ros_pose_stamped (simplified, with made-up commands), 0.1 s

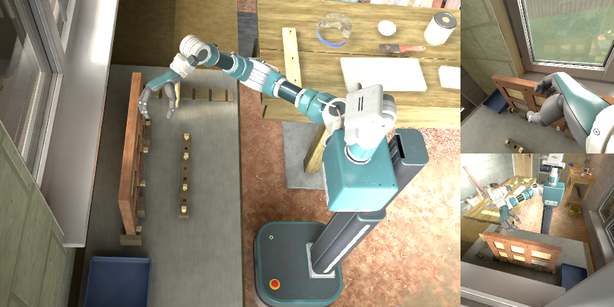R 629 -152 372, 1 72 -69, 99 7 10, 50, tips 15 16 124, 21 79 125, 4 81 125, -13 82 122, -27 84 109. Base. Camera 559 686 1615, -10 -49 -86, -99 3 10
pose: {position: {x: 0.6289, y: -0.1516, z: 0.3723}, orientation: {x: -0.612, y: -0.686, z: -0.298, w: 0.256}}
gripper: {position: 0.0499}
thumb: {thumb_x: 0.0150, thumb_y: 0.0155, thumb_z: 0.1242}
index: {index_x: 0.0211, index_y: 0.0794, index_z: 0.1253}
middle: {middle_x: 0.0040, middle_y: 0.0814, middle_z: 0.1252}
ring: {ring_x: -0.0127, ring_y: 0.0817, ring_z: 0.1220}
little: {little_x: -0.0274, little_y: 0.0838, little_z: 0.1094}
base: {forward: 0.0000, left: 0.0000, turn_left: 0.000}

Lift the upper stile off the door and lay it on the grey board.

pose: {position: {x: 0.6874, y: -0.1475, z: 0.3815}, orientation: {x: -0.609, y: -0.683, z: -0.306, w: 0.263}}
gripper: {position: 0.0535}
thumb: {thumb_x: 0.0150, thumb_y: 0.0127, thumb_z: 0.1242}
index: {index_x: 0.0211, index_y: 0.0818, index_z: 0.1252}
middle: {middle_x: 0.0039, middle_y: 0.0809, middle_z: 0.1251}
ring: {ring_x: -0.0127, ring_y: 0.0815, ring_z: 0.1220}
little: {little_x: -0.0273, little_y: 0.0836, little_z: 0.1094}
